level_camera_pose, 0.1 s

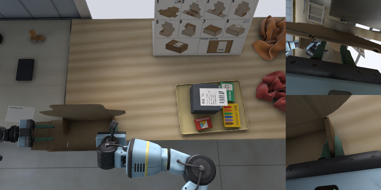R -125 989 126, 0 83 55, 100 0 1, 9. L -392 984 108, 98 21 6, -6 1 100, 40. Base. Camera 1023, 0 96 27, 100 0 0
R469747281500583555600500501009 L402746277598521506494501600040 B500500500

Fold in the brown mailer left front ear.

R469747281500583555600499501000 L394747266598520504495502600048
